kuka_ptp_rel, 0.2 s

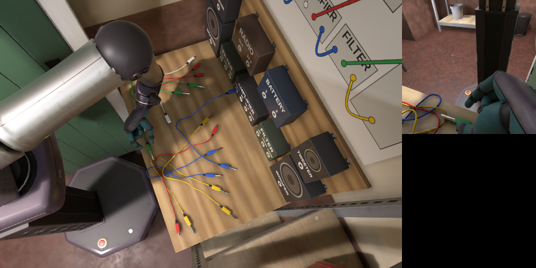R joints -10 77 21 90 142 -75 65, 347 46 44, 6 -64 -77, -100 -9 -1, 13, tips 16 27 124, 15 66 126, 7 44 73, -10 41 65, -22 39 58. Torso joints 839. Base. Camera 404 -233 892, 15 27 -95, 92 -38 4

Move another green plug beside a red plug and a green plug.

PTP_REL {A1 -0.12, A2 -1.06, A3 0.36, A4 0.44, A5 0.52, A6 -0.63, A7 -0.01}
SET_middle({middle_x 0.0, middle_y -0.3, middle_z 1.7})
SET_ring({ring_x 0.0, ring_y -1.0, ring_z 0.9})
